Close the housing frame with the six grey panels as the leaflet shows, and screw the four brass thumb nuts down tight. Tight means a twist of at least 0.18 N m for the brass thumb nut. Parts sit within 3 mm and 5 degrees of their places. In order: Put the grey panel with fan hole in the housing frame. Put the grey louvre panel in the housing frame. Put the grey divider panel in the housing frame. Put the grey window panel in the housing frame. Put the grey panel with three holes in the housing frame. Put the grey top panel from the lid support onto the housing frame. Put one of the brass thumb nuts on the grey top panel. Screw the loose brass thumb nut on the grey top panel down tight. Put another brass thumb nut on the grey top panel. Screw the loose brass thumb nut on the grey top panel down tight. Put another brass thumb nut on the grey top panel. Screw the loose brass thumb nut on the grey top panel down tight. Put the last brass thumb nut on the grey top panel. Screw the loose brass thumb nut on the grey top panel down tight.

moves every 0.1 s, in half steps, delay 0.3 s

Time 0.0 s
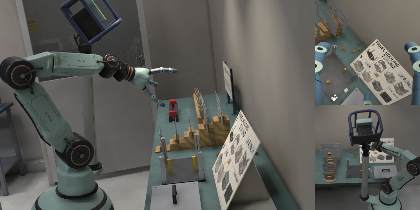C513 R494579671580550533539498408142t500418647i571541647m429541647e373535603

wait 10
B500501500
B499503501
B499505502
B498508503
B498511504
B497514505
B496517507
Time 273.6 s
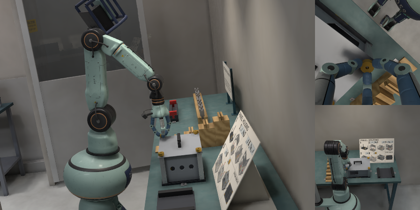C513 R485647728500600500499500600020t500481646i516509646m486507646e422526739

R497498502501610502500
R499498503500610500500
R498498504500610500500
R498498504501610502500
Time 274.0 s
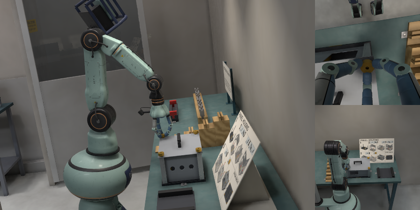C513 R485647728500600500574500568020t500481646i515509646m485508646e422526739

R499498503501610502500
R499498503500610500500
R499498503500610500500
R499498503500610500500
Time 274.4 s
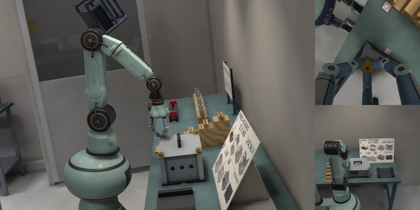C513 R485647728500600500600500491020t500482646i515510646m485508646e422526739

R499498503500612500500
R499498503500610500500
R501498502500610500500m517491490
R501498502500610500500
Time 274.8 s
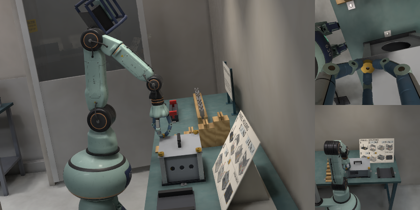C513 R484647728500600500560500420020t500482646i515510646m485509646e422526739

R501498502500610500500
R501498502500610500500
R501498502500610500500
R501498502500608500500
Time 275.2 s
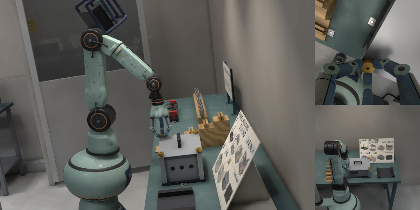C513 R484647728500600500480500402020t500482646i515510646m486509646e422526739

R501498502500606500500t499511495i484490491m516492492
R500498500500592500500
R500498500500572500500
R500498500500540500500
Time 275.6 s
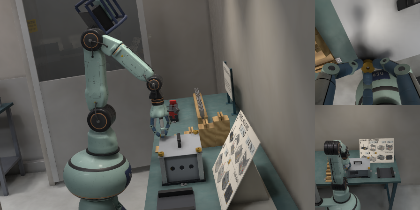C513 R485647728500600500414500449020t500482646i516510647m486509646e422526739

Rt499510495i486493492m513493493
Rt499508497i488494494m510494495
Rt499508496
Rt499508496
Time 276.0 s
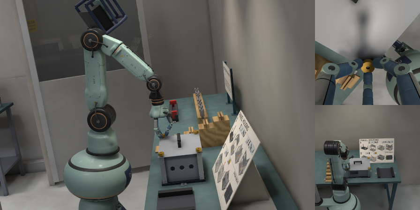C513 R485647728500600500400500500020t500482646i516510647m486509646e422526739

Rt499508496
Rt500504498i494497497m506497497
Rt500500501i500500501m501500500
Rt500498500i502501500m498501500
Rt500496500i503502500m496502500
Rt500494499i505503499m493504499
Rt500496500m494503500
Ri502501500
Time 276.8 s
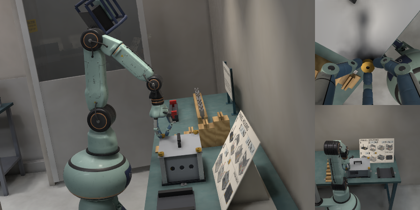C513 R485647728500600500400500500024t500479647i518511647m484510647e422526739

Ri501500500
R500502500500494500500
R500504500500482500500
R500502500500468500500
